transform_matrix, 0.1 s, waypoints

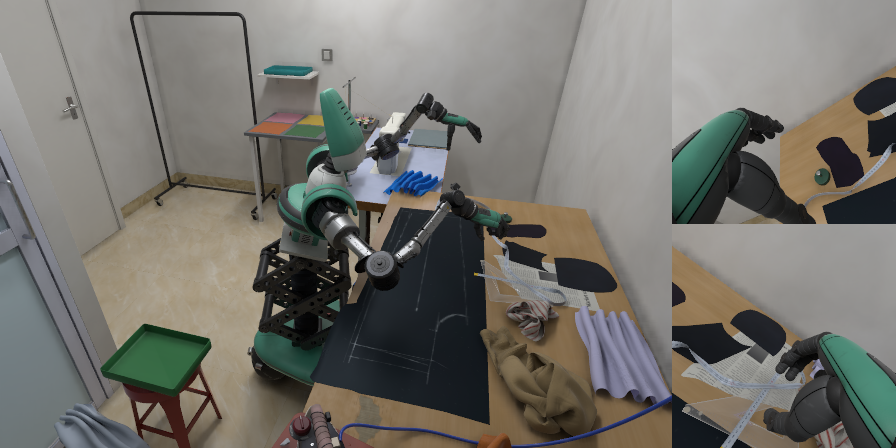R 638 -267 975, 29 10 -95, 95 -15 28, 42, tips 15 18 124, 24 75 125, 6 75 125, -10 40 66, -21 39 59. L 620 99 1172, 33 -8 -94, -92 20 -34, 96, tips 15 12 123, 21 -106 124, 4 -106 125, -13 -107 122, -28 -104 102. Base. Camera 92 -1452 1731, 1 86 -51, 100 -2 -1
right matrix: 0.116 0.949 0.294 0.638 0.984 -0.150 0.097 -0.267 0.137 0.278 -0.951 0.975; gripper: 0.042; thumb: 0.015 0.018 0.124; index: 0.024 0.075 0.125; middle: 0.006 0.075 0.125; ring: -0.010 0.040 0.066; little: -0.021 0.039 0.059
left matrix: -0.212 -0.921 0.327 0.620 -0.977 0.198 -0.075 0.099 0.005 -0.336 -0.942 1.172; gripper: 0.096; thumb: 0.015 0.012 0.123; index: 0.021 -0.106 0.124; middle: 0.004 -0.106 0.125; ring: -0.013 -0.107 0.122; little: -0.028 -0.104 0.102
base: 0.000 0.000 0.000

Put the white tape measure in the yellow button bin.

right matrix: 0.059 0.949 0.309 0.647 0.997 -0.073 0.032 -0.235 0.052 0.306 -0.951 0.995; index: 0.023 0.075 0.125; middle: 0.006 0.076 0.125
left matrix: -0.212 -0.921 0.327 0.620 -0.977 0.198 -0.076 0.099 0.005 -0.336 -0.942 1.172
